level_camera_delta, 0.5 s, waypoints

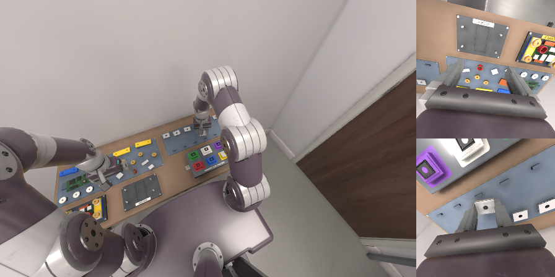R -33 693 495, -1 100 2, -99 0 -14, 39. L -366 579 187, 0 100 0, -90 0 -43, 94. Base. Camera 743, 0 84 55, 100 0 0

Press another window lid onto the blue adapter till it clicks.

R536481383499475499489 L500500500500500500500 B500500500
